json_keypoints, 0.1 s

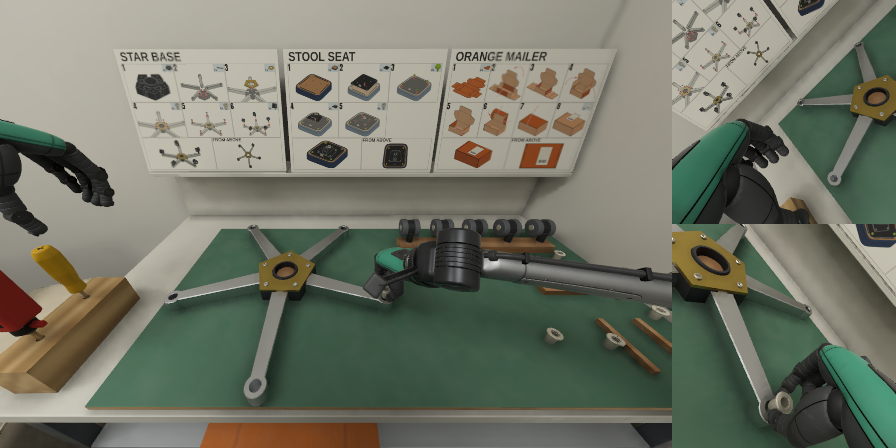R 512 -105 61, 10 -3 -100, 94 33 8, 4, tips 15 33 124, 16 59 125, 7 45 62, -10 43 56, -22 41 51. L 461 364 283, -1 0 -100, -98 20 1, 62, tips 15 -8 124, 21 -85 126, 4 -85 125, -12 -86 122, -27 -88 109. Base. Head 0 20. Camera 192 0 434, 84 0 -54, 0 -100 0
{"right": {"points": [500.4, -101.4, 180.5, 500.5, -108.9, 60.1, 523.2, -100.8, 62.0], "thumb": [15.5, 32.8, 123.8], "index": [16.4, 59.0, 125.3], "middle": [6.6, 45.1, 62.3], "ring": [-9.9, 42.9, 55.8], "little": [-21.7, 41.5, 51.0]}, "left": {"points": [462.5, 364.7, 403.3, 421.2, 372.6, 283.6, 501.4, 356.2, 282.9], "thumb": [15.1, -8.2, 124.4], "index": [21.1, -85.3, 125.5], "middle": [3.9, -84.9, 125.3], "ring": [-12.0, -85.5, 121.7], "little": [-27.5, -87.9, 109.1]}, "base": [0.0, 0.0, 0.000], "head": [0.001, 0.352]}

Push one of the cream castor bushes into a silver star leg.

{"right": {"points": [500.6, -101.1, 174.1, 502.6, -108.2, 53.9, 521.4, -101.5, 55.5], "thumb": [16.3, 43.0, 121.0], "index": [17.0, 48.8, 121.2], "middle": [6.6, 44.6, 63.0], "ring": [-10.0, 43.2, 55.6], "little": [-21.4, 41.5, 50.9]}, "left": {"points": [462.4, 364.6, 403.3, 421.3, 372.5, 283.7, 501.2, 356.1, 282.9], "thumb": [14.6, -7.7, 124.4], "index": [21.1, -85.0, 125.6], "middle": [3.9, -84.8, 125.3], "ring": [-12.0, -85.7, 121.7], "little": [-27.4, -87.2, 109.2]}, "base": [0.0, 0.1, 0.000]}
